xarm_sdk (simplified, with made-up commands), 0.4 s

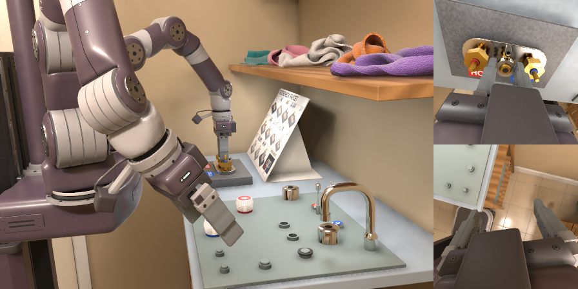R 276 -393 187, 50 23 -83, 43 -90 1, 94. L 399 450 78, -1 0 -100, 1 -100 0, 33. Base. Camera 230 -970 423, 10 97 -21, 99 -12 -6
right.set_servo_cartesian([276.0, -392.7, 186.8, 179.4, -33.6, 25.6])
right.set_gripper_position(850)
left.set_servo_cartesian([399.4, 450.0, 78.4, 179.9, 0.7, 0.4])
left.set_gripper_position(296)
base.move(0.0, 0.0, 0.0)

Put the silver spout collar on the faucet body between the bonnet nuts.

right.set_servo_cartesian([276.1, -392.7, 186.7, 179.4, -33.6, 25.6])
left.set_servo_cartesian([399.4, 449.9, 54.2, 179.9, 0.7, 0.4])
left.set_gripper_position(189)
base.move(0.1, 0.0, 0.0)
